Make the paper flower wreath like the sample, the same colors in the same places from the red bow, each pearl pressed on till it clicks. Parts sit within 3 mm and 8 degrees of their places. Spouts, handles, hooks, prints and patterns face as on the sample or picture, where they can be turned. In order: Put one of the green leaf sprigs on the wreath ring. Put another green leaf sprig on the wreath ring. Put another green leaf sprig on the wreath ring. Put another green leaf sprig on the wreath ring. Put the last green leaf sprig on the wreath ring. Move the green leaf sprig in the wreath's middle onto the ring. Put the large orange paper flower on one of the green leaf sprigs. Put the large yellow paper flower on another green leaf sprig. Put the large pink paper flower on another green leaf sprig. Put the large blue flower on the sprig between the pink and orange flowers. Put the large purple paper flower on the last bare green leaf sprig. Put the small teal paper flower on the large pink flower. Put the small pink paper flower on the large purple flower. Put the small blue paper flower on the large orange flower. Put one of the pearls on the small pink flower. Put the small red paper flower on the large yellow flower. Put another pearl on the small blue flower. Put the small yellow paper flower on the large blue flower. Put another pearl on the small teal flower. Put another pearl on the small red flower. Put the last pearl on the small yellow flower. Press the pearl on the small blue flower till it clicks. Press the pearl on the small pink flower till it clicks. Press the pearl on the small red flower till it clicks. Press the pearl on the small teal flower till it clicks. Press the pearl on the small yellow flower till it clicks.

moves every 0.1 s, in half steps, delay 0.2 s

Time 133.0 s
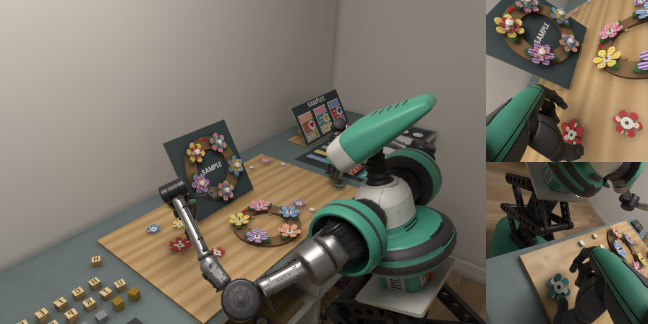C527 R591694595500600498482498402029t515516608i516578609m506544572r490540564l479539558e667665597 L456678502500600500497500400043t515493625i515413626m506457574r490460566l478460559e495675423

R501506502
R502506499t500501500m500500498r500500498
R502506499
R500508500m500500499
R500516500
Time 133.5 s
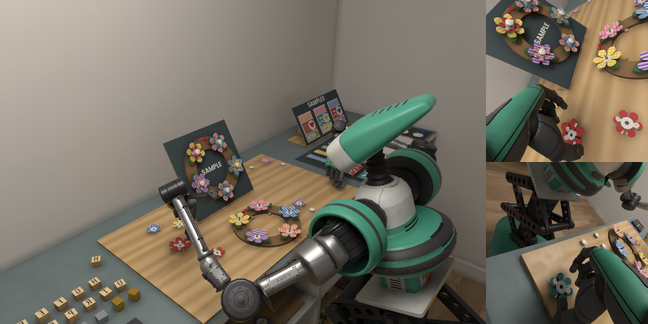C527 R591695595500600498482498402029t516516608i516577608m506544571r490540563l478539557e668665597 L456678502500600500497500400043t515493625i515413626m506457574r490460566l478460559e495675423

R500522500
R500518500
R500512500t500500499i500500499m500500504r500500503l501500503
R502506499t500502498i500497499
Rt500503499i500495500
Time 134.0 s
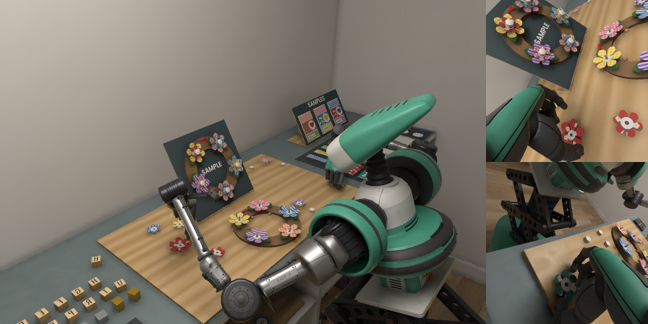C527 R591700595500600498482498402028t516517608i516577608m506544571r490540563l478539557e669666596 L456678502500600500497500400043t515493625i515413626m506457574r490460566l478460559e495675423

R500500500t501505499i501495500
Ri501495500
Rt500499500i500499499
Rt499499500i500499499m500500498r500500499l500500498
Rt499500500m500500497r500500498 L495500504500498500500
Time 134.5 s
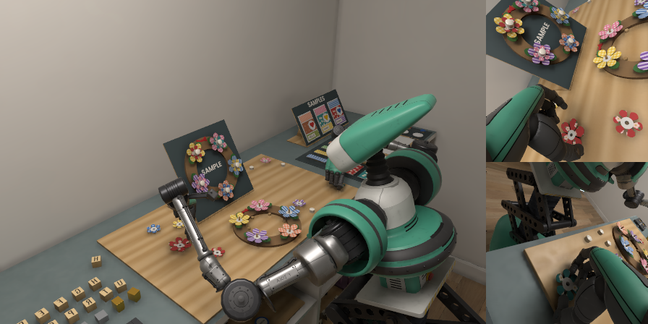C527 R591700595500600498482498402023t517520606i517573608m506544574r490540566l479539560e669665596 L456678502500600500497500400043t515493625i515413626m506457574r490460566l478460559e495675423

Rt500502500i500499500r500500497l500500498 L488500507500494500500
Rm500500498l500500498 L477502513500488500500
L470502520501480502500
R500494500i500498500m500500499 L459504526501472502500
R500484500 L452506529501468502500
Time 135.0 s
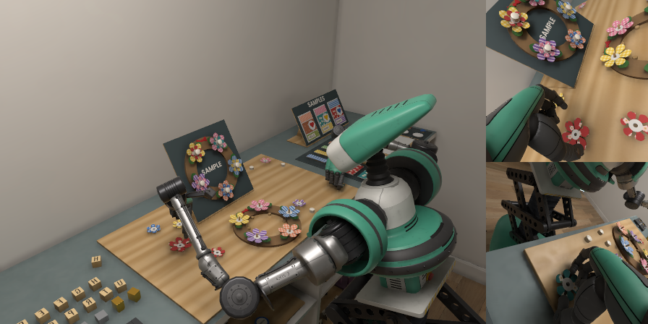C527 R591700595500600498482498402023t516520607i517573608m506544571r490540563l479539557e669665596 L451679505500600500506500400043t515493625i515413626m506457574r490460566l478460559e493675426

R500470500500508500500 L448506532501466502500
R499460498500518500500 L447506533501466502500
R491456495500530500500 L445506534501464502500
R480460488500540500500 L445508534501464502500
R469468481500550500500 L445510534501464502500
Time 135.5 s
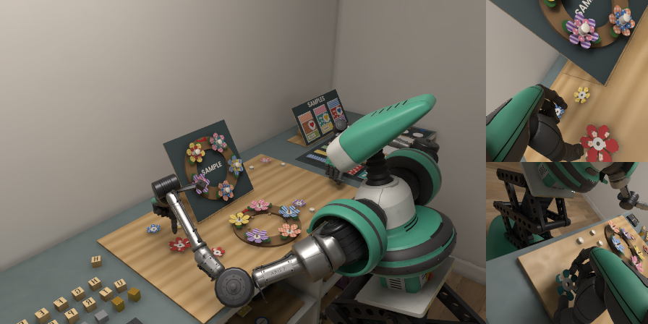C527 R590692595500600498469498405023t516520607i517572608m506544571r490540563l479539557e670662596 L437681513500600501537501407043t515493625i515413626m506457574r490460566l478460559e490675435

R460476476500556500500 L446510531501464502500
R454484475498558501500 L447512530500464503500
R450490474498558501500 L450514530500466503500
R450496474500558500500 L459516526501470502500
R449498472501558502500 L468516521501476502500
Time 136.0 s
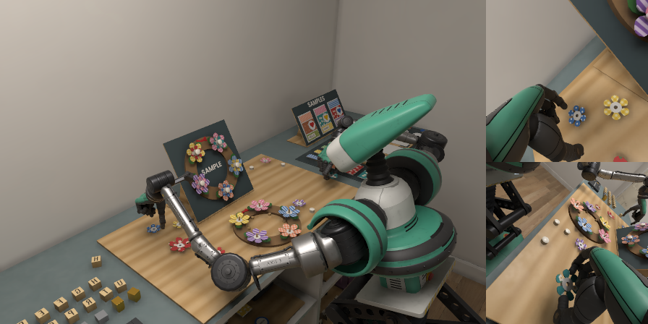C527 R579686589500600498427498432023t516520607i517572608m506544571r490540563l479539557e675655594 L422684522499600501565501424043t515493625i515413626m506457575r490460566l478460559e488673448

R449498472501558502500 L480516511500484503500
R450500471501556502500 L491510505500490503500
R450500471501556502500
R453500474501554502500 L500502500
R469498484501536502500 L500500500
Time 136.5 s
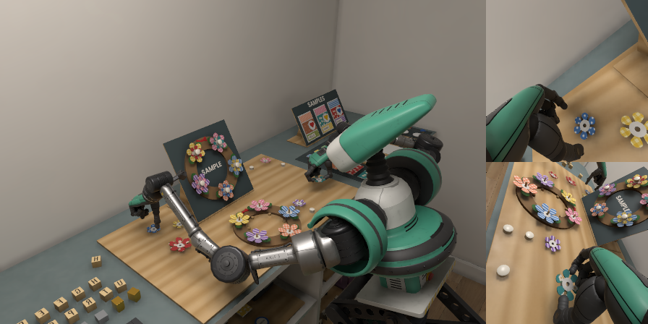C527 R567686582500600499403499474023t516520607i517572608m506544571r490540563l479539557e671659596 L417687525498600501575502434043t515493625i515413626m506457575r490460566l478460559e488673452

hold
hold
hold
hold
hold
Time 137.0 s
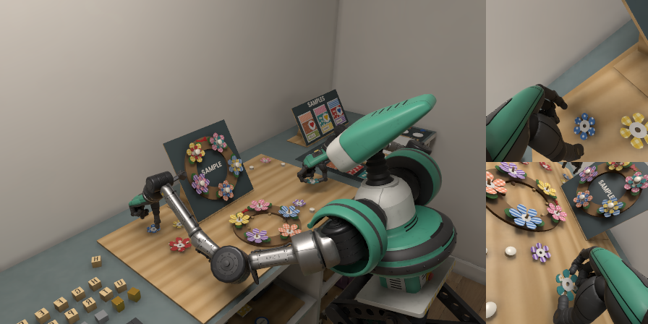C527 R561686580499600500400499495023t516520607i517572608m506544571r490540563l479539557e664667599 L417687525498600501575502434043t515493625i515413626m506457575r490460566l478460559e488673452

R480500488500524500500e466516512
R460500476500548500500
R448498470500558500500
R448498470500558500500
R450500471500558500500
R450500471501558502500e379500503
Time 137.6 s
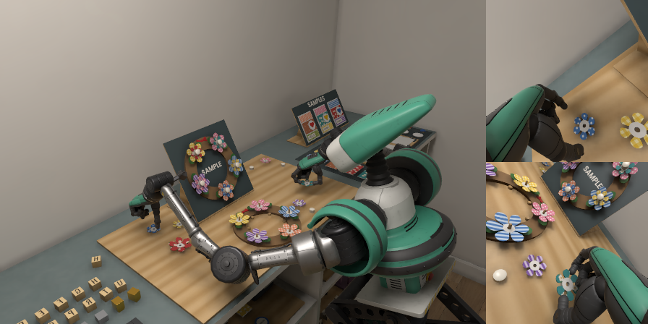C527 R553686575499600499404499529023t516520607i517572608m506544571r490540563l479539557e643675603 L417687525498600501575502434043t515493625i515413626m506457575r490460566l478460559e488674452

R450498471503558500500e386468503
R450498471502558499500e391448499
R450500471500556500500e396438489
R450500471500556500500e405416485
R452498472500558500500e413394475
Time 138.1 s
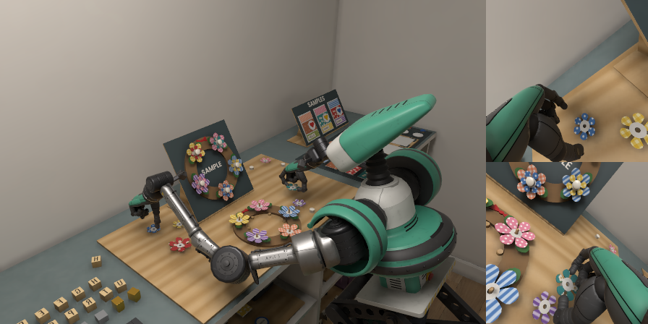C527 R540686568499600500429499571023t516520607i517572608m506544571r490540563l479539557e618670604 L417687525498600501575502434043t515493625i515413626m506457574r490460566l478460559e488673452

R452498472500558500500e421388464
R452498472500558500500e423402449
R450498474500558500500e427418438
R451500475500556500500e433438433
R454498475501554502500e442450431
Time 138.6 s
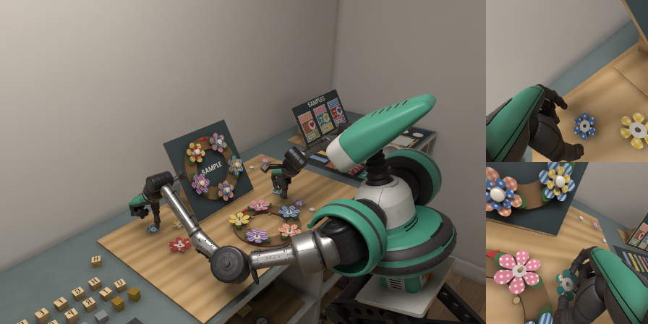C527 R526687560501600501481499598023t516520607i517572608m506544571r490540563l479539557e589640591 L417687525498600501575502434043t515493625i515413626m506457575r490460566l478460559e488674452

R463498476501546502500e452466438
R469498481500536500500e463478448
R480500488498524501500t500502499i500498499e477486465
R487500493498514501500i500498499e487490477
hold
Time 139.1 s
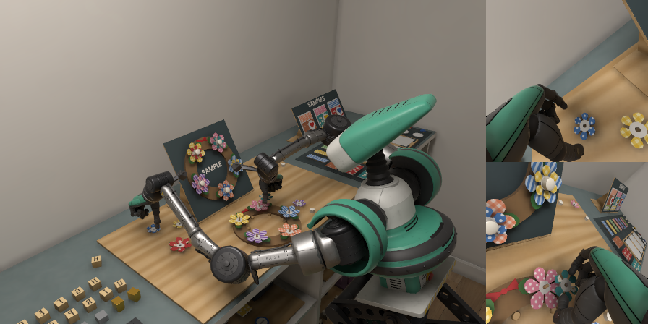C527 R516686554502600502522498598022t516520607i517571608m506544571r490540563l479539557e578632577 L417687525498600501575502434043t515493625i515413626m506457575r490460566l478460559e488674452

R502500499500502500500
Rt500501500
R500500500
hold
Lt500502500i500497500
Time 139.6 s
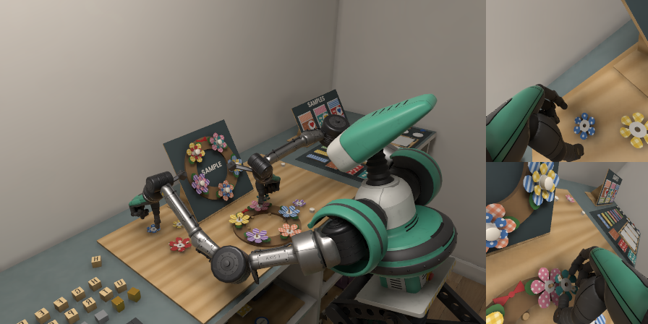C527 R514687553501600501529498596021t516521606i517571608m506544571r490540563l479539557e576631574 L417687525498600501575502434043t515493625i515413626m506457575r490460566l478460559e488673452

Lt500508500i500491500
Lt500514500i500485499
Lt500516498i500485498
Li501491498
hold
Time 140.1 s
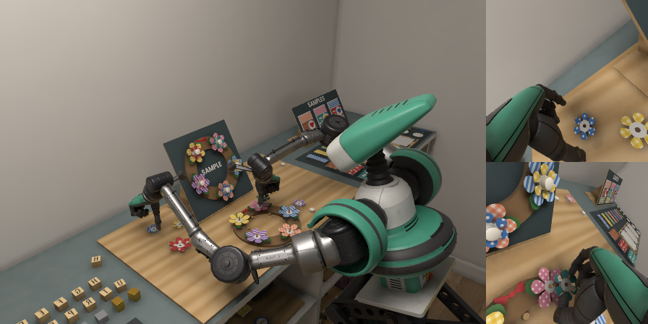C527 R514687553501600501529498596021t516521607i517571608m506544571r490540563l479539557e576631574 L417687525498600501575502434064t515507625i515398625m506457575r490460566l478460559e488673452

Lt500503499
hold
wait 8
L501502502t500492502i499502501
L501506502t500486502i499508501
L503506500t500484500i499512501
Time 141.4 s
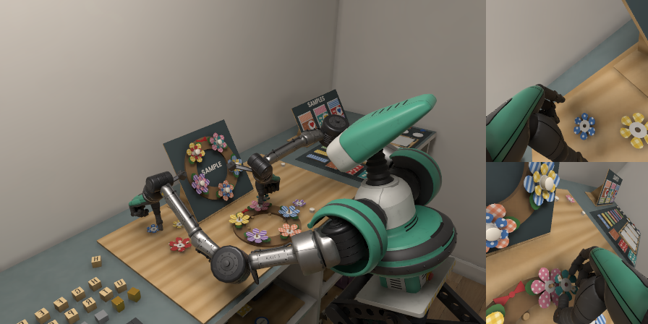C527 R514687553501600501529498596021t516521607i517571608m506544571r490540563l479539557e576631574 L417688525498600501575502434070t515511623i515397625m506457575r490460566l478460559e488673452

L503506500t500487496i500513497
L501506502t500490490i500511492
L501506502t501489484i501511485
L504506502t501491489i501508490
L504506502t499499501i500502498m500500498r500500499l501500499
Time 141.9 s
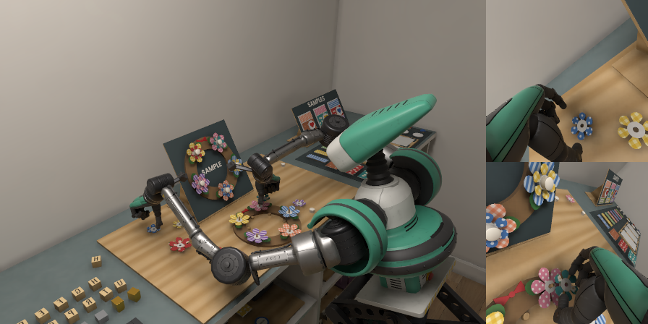C527 R514687553501600501529498596021t516521607i517571608m506544571r490540563l479539557e576631574 L418689526498600501575502434040t515491618i515415620m506457575r490460566l478460559e489674452

L501506502t500500498i500500498m500499500r500500501l500501501
L501506502t500500498i500500499r500500501l500501500
L501506502t500498496i500501498m500500499r500499499l500500499
L503506500m500500497
L503506500r500500497l501499498
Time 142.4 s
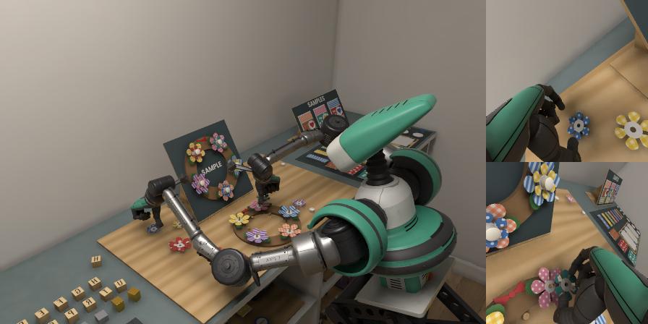C527 R514687553501600501529498596021t516521607i517571608m506544571r490540563l479539557e576631574 L418691526498600501575502434032t516485609i515420612m506456574r490460566l478461559e489675451

L501506502m500500498r500500498
R493500501 L503506503l500500499
R487504503e496490488 L504506502m500500499
R487510503e493496488 L503506500
R488512502e494502492 L500506500502500499500
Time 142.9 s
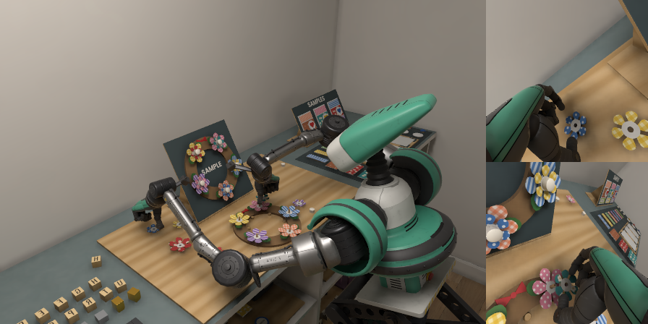C527 R512687554501600501529498596021t516521607i517571608m506544571r490540563l479539557e576630573 L419693527498600501575502434031t515485609i515420612m506456571r490459563l479460557e489677451

R493512501e496508498 L500504500
R497512500e498508501 L502508499
R499510498 L500506500
R502508499 L500506500
R502510499 L502516499
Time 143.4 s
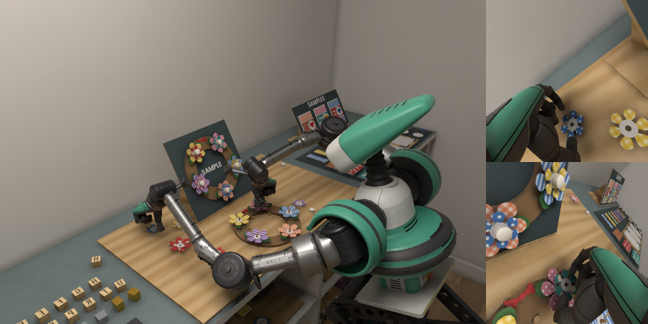C527 R510690554501600501529498596021t516521607i517571608m506544571r490540563l479539557e575632572 L419695527499600501575502434031t515485609i515420612m506456570r490459563l479461557e489678451

R500512500 L500522500
R500510500 L500518500
R500506500 L500512500
L502506499
R500502500
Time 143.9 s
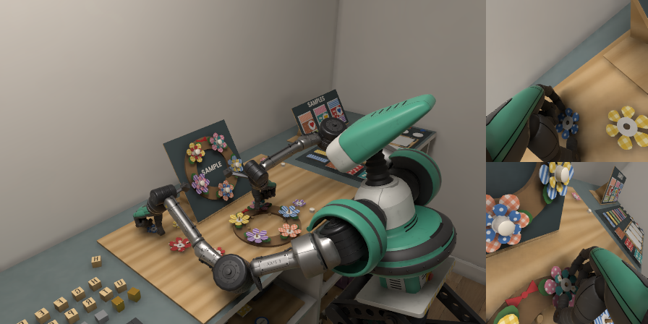C527 R511693554501600501529498596021t516521607i517571608m506544571r490540563l479539557e574633572 L419699527499600502575502434031t515485609i515421612m506456570r490459563l479461557e490679450

hold
R500500500
Rt500500499i500499500m500500501
Rt499497500i500503500m500500502r500500502l500500502
Rt499496500i499506500m500500503
Rt499496501m500500503
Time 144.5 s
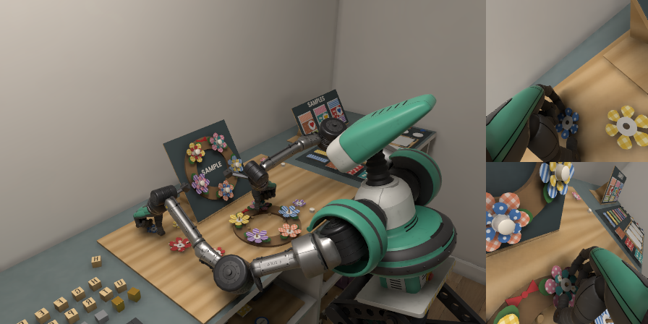C527 R511693554501600501529498596021t516521607i517571608m506544571r490540563l479539557e574633572 L419699527498600502575503434031t515485609i515420612m506456570r490459563l479461557e490680450

Rt500497500r500500502l500500502
hold
hold
hold
R500490500
R501480502 L500504500
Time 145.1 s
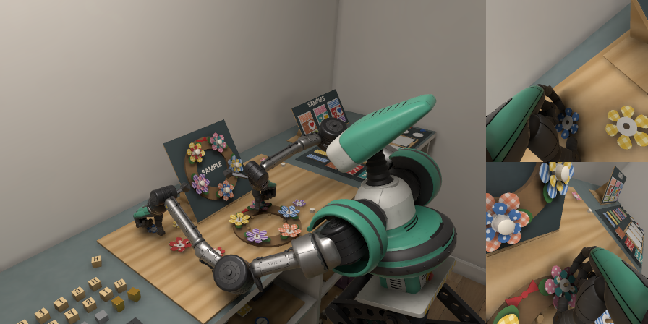C527 R511693554501600501529498596029t516516607i516577608m506544574r490540566l478539560e574633572 L419699527498600502575503434031t515485609i515420612m506456570r490459563l479461557e490680450

R502468512e510472500 L500498500
R502460524500498500500e521456501 L502490499499502498500
R505464547500496500500e532448508 L502470499500510500500
R508472571e538460521 L504452499500520500500
R514484590500496500500e540482537 L516452495500534500500
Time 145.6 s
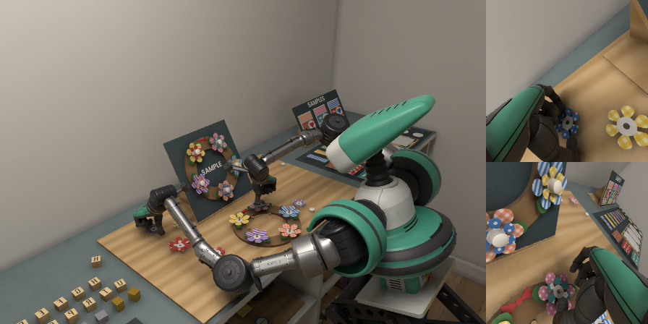C527 R511687556501600501528498596029t516516607i516577608m506544574r490540566l478539560e576628573 L419699527499600501574502433031t515485609i515420612m506456570r490459563l479461557e490679450

R514494602500494500500e542496546 L527460489500544500500t501498497i501503495m500500504r500500503l500500503
R513500605500494500500e542502546 L536470481500552500500
R512498604501496502500e541504541 L545474479500558500500t501497497i501503496
R514500602501496502500e539504535 L551484474500558500500t500496499i500504499
R513500605500496500500 L554494474499558498500t500495500i500505501
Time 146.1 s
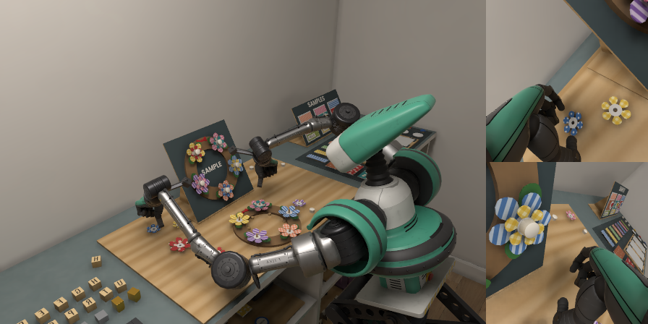C527 R514683584501600501523499597029t516516607i516577608m506544574r490540566l478539560e590623584 L425687524499600502543502410028t516483607i516423607m506456574r490460566l478461559e489675447

R509498578500496500500 L539498481499544498500
R504500533 Lt501497500i501505500
Li501505500
L502500499i501505500
Lt500498500i500505500
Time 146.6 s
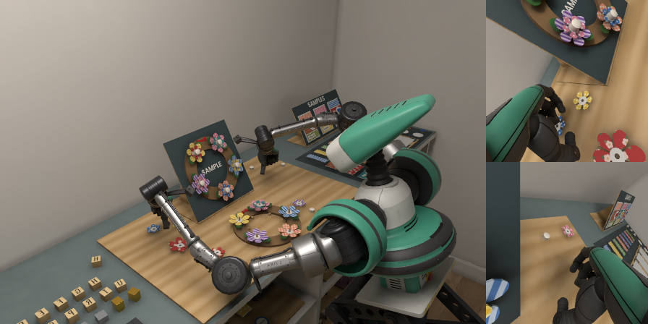C527 R516684603501600501520499598029t516516607i516577608m506544574r490540566l478539560e595624589 L434686519499600502508502400020t516478607i517429608m506456574r490459566l478461560e489675444

Lt500497500i500505500
Lt500496500i500505500
Lt501496500i501505500
Lt501496500i501505500
Lt501496500i501505500
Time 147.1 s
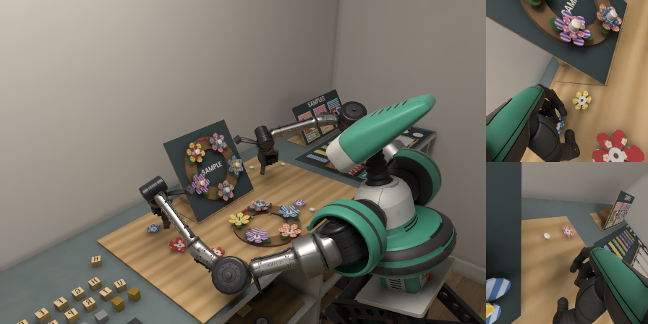C527 R516684602501600501521499598029t516516607i516577608m506544574r490540566l478539560e595624589 L435686519499600502509502400013t517474606i518437608m506456574r490459566l478461560e489675444

Lt500496500i500505500
Lt500496500i500505500
Lt500496500i501505500
Lt500496500i501505500
Lt500496500
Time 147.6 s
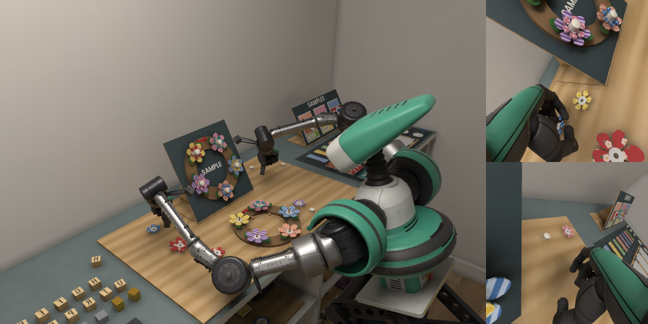C527 R516684602501600501521499598029t516516607i516577608m506544574r490540566l478539560e595624589 L435686519500600502509502400002t518468607i519444608m506456574r490459566l478461560e489675444

Lt500496500
R501500507 Lt500496499i500501499
R503500516
R507500533500498500500 Lt500496500
R508502551 Lt500496500
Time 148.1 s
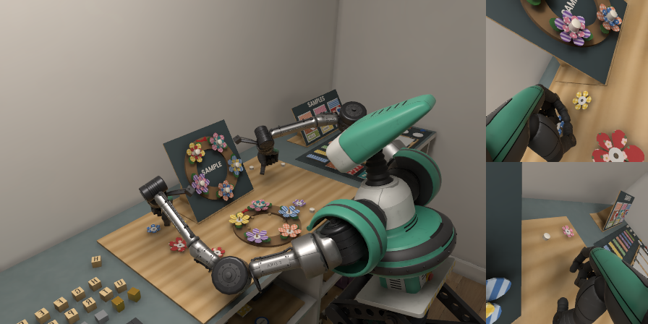C527 R516684603501600501521499598029t516516607i516577608m506544574r490540566l478539560e595625589 L435686519500600502509502400000t518462606i519449608m506456574r490459566l478461560e489675444

R510504572500496500500 Lt500496500
R511504589500494500500 Lt500499499i500502499m500500499r500500499l501500499
R514504600e520510515 Li500503499m500500498r500500498l501500498
R514506602501496502500 Lm500500497r500500497
R512506601501494502500 Ll500500498
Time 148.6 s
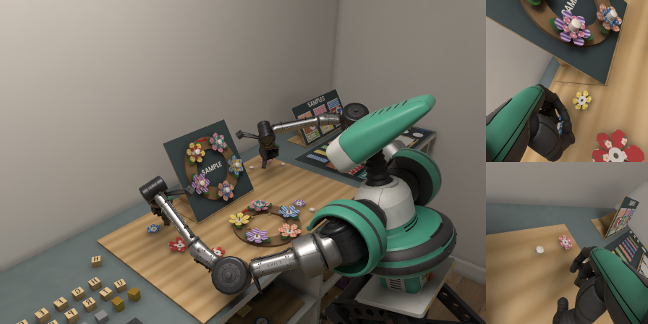C527 R519684621501600501517499599029t516516607i516577608m506544574r490540566l478539560e600628594 L435686519500600502509502400000t517460607i519448608m506456574r490459566l479461559e489675444

R514510600503494500500 Lm500500498
R511514586503496500500 Ll500500499
R507518569501496502500
R505518545
R503516523
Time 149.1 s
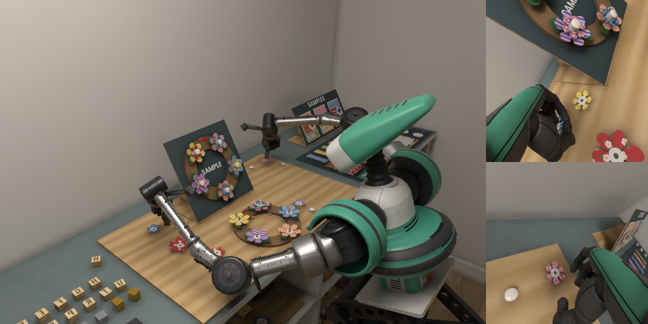C527 R522688647501600501513499599029t516516607i516577608m506544574r490540566l478539560e601634596 L435686519499600502509502400000t517461607i519449608m507456571r491460563l479460557e489675444

R502512509
hold
hold
hold
hold
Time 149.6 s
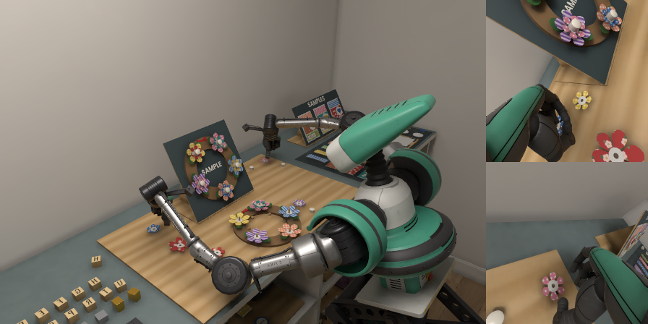C527 R523691652500600501512499599029t516516607i516577608m506544574r490540566l478539560e600636597 L435686519500600502509502400000t517461607i519449608m507456571r491460563l479460557e489675444

hold
Le498490488
Re497492497 L500498500e495474475
Le496464470
Le497464471
Le497464474
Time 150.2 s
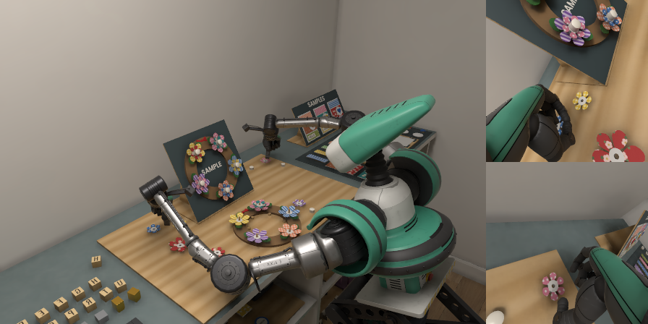C527 R522691652500600501512499599029t516516607i516577608m506544574r490540566l478539560e600636597 L435686520499600501509501400000t517461607i519449608m507456571r491460563l479460557e488673442

Le499466477
Le500468482
Le502464480
Le500466484
Le503466485
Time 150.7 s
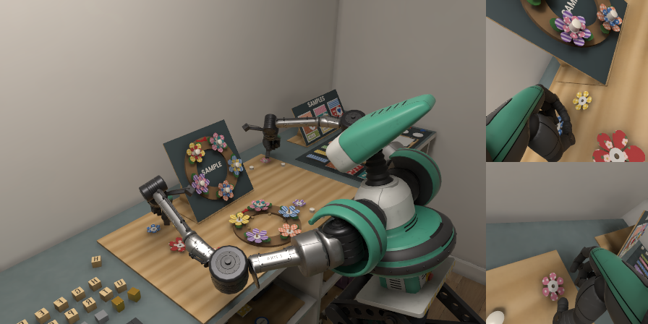C527 R523691652500600501512499599029t516516607i516577608m506544574r490540566l478539560e600635596 L435686519500600501509501400000t517461607i519449608m507456571r491460563l479460557e488661435

Le501468492
Le504468489
Le504472492
hold
hold
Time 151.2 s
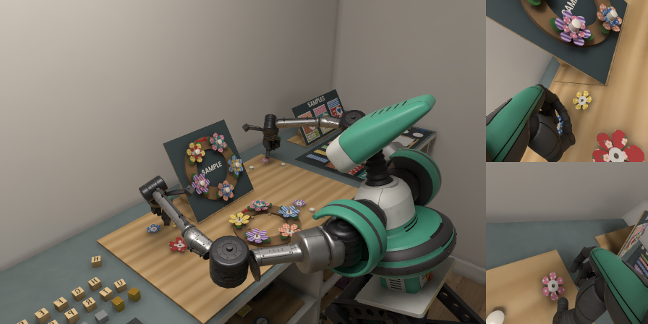C527 R523691652500600501512499599029t516516607i516577608m506544574r490540566l478539560e600635597 L435686519500600501509501400000t517461607i519449608m507456571r491460563l479460557e488654433

hold
hold
R496508501 L497498500500496500500
R490518503 L493500501500492500500t500503500i500496500
R488522502 L488502504500488500500t498513502i498483501m500500502r499500502l500500502
R491520502 L484502505500480500500t498521501i497476500
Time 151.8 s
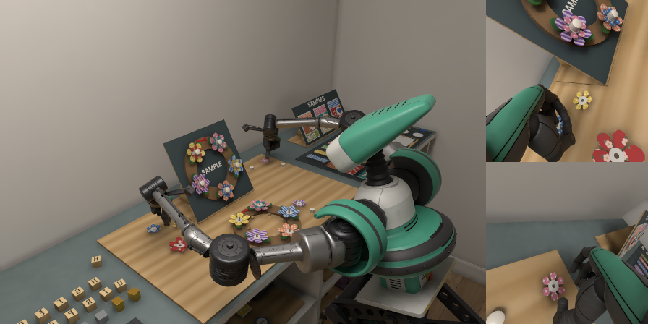C527 R522692652500600501512499599029t516516607i516577608m506544574r490540566l478539560e599636596 L434686519500600501511501401000t517461607i519449608m507456571r491460563l479460557e488652432

R496522501 L479502506501474502500m500500502r500500502
R499524498 L476502509501468502500t499512500i498487499m500500502r500500502l500500501e500490503
R502520499 L474504509500464500500t499505499
R502514499 L474504509500464500500
R500510500 L472506510500464500500t501501499
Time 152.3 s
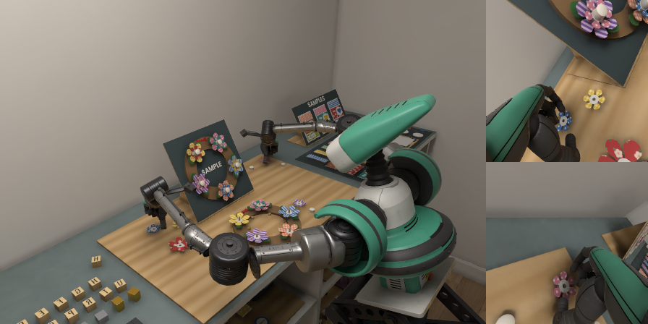C527 R520699652500600501512499599029t516516607i516577608m506544574r490540566l478539560e597639596 L429687521499600502533502406027t515482608i516424608m507456573r490460566l479461559e488650434

R500508500 L472506510501464502500
L474508509501466502500
L474508509500466500500
R501506502502500499500 L478508508498470501500
L485508507498478501500
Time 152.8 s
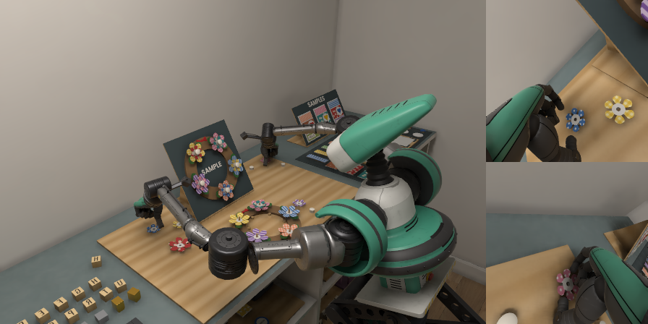C527 R520700652500600501512499599029t516517607i516577608m506544574r490540566l478539560e597640596 L421689524499600502563502422030t516484607i516422608m507456574r490460566l478460559e487650438

Rt501499501 L490506503500484500500
L494506502500490500500
Rt501498501
R500506500
hold
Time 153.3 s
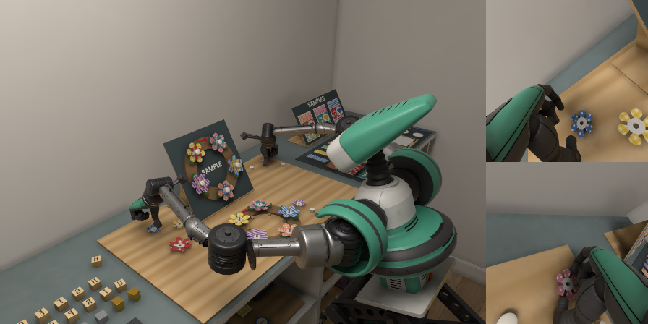C527 R520700652500600502512498599029t516517607i516577608m506544574r490540566l478539560e597640596 L418691525499600501575502434030t516484607i516422608m507456574r490460566l478460559e487650440

R500506500
Rt500498500
R500502500
R500498500t500501500i500497500
Rt501504499i501495500
hold
Rt501506500i501495500
Rt500503500i500498500
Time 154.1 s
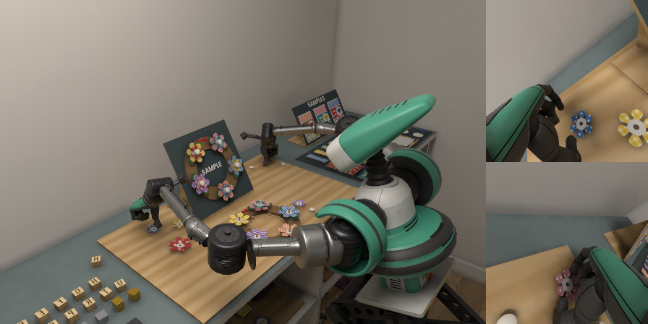C527 R520700653501600502512498599027t516517607i516575608m506544574r490540566l478539560e597640596 L418691525499600501575502433030t516484607i516422608m507456574r490460566l478460559e487650440

Rt499500500m500500499r500500499l500500499
Ri500499499m500500498r500500498l501500498 L501502502
Rm500500497r500500497l501500497 L504510505
Rt500502499i500498499 L508518509
L508522509e500500500
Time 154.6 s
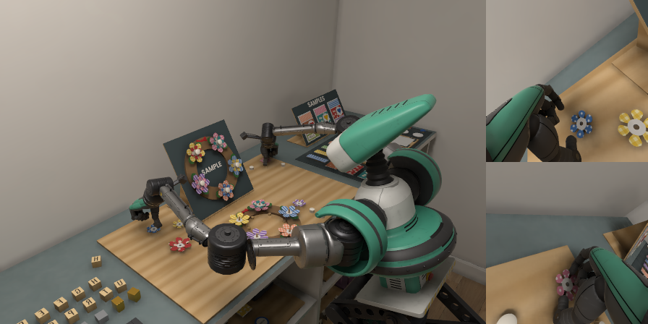C527 R520700653501600502512498599024t516519607i517572608m506544573r490540565l479539559e597640596 L418691525499600501575502433030t516484607i516422608m507456574r490460566l478460559e487650440

R500498500 L505522509
R502492499 L503524503
R502482499500498500500 L501524502
R502470499500492500500 L500520497
R502458496500486500500 L500514500
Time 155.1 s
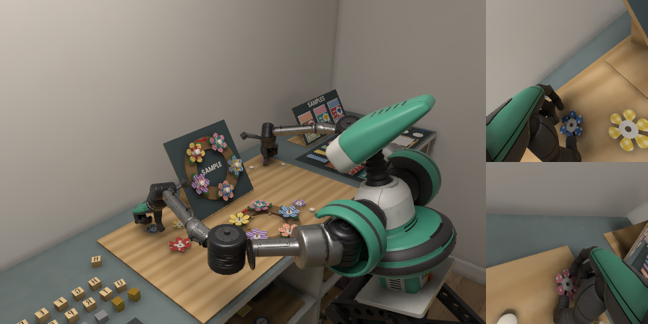C527 R520699653501600502512498599023t516520606i517572607m506544571r491540563l479539557e597639596 L419698527499600501575502433030t516484607i516422608m507456574r490460566l478460559e486651440

R506452482500478500500 L500510500
R509454464500468500500e554460513 L502508499
R514464445498458501500
R517476426499450498500
R519490415499444498500 Lt500501500
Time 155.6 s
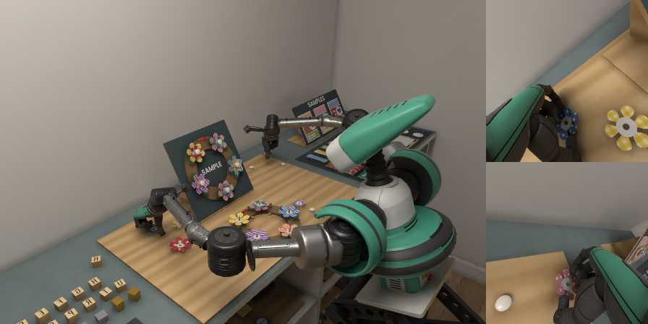C527 R521689649500600503495497600023t516520606i517572607m506544571r491540563l479539557e605633598 L419700527498600501575502433029t516483607i516422608m507456574r490460566l478460559e486652440

R520496411497442500500
R522500410498442501500e571502512
R520500411500442500500t501500500m500500499r499501499e565502507 Lt500502501
R520500411499442498500e555506504
R519502410497442500500e549510504
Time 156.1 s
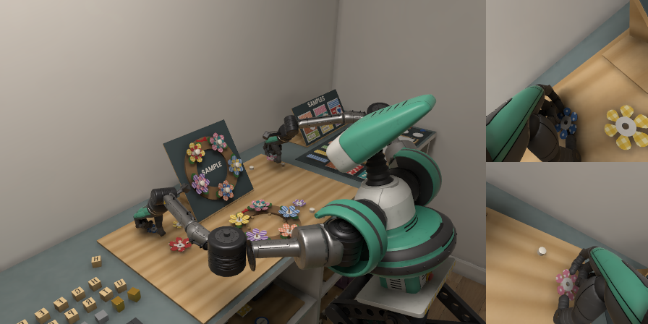C527 R526685626499600502446497584023t516520606i517572607m506544571r491540563l479539557e626630602 L419701527499600501575502433029t516483607i516422608m507456574r490460566l478460559e486652440

R519502410497442500500
R518500411499442498500 Lt500502500
R512502410499444498500 Lt500502500
R505500408499444498500
R498502409497442500500 Lt501503500
